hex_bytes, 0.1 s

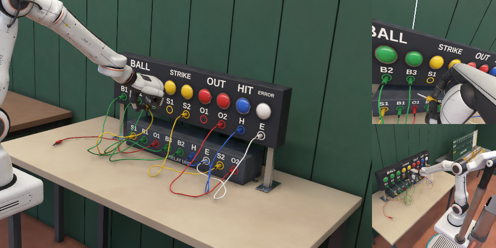R -105 539 1837, 3 91 40, 89 -21 41, 0, tips 26 50 155, 26 77 157, 9 65 88, -14 61 79, -32 59 72. Base. Camera 755, 2 30 95, 100 -7 0

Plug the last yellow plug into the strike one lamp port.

7FD83F8187AA7EB963FFF800800800800800800800800800800800800800800800800800800
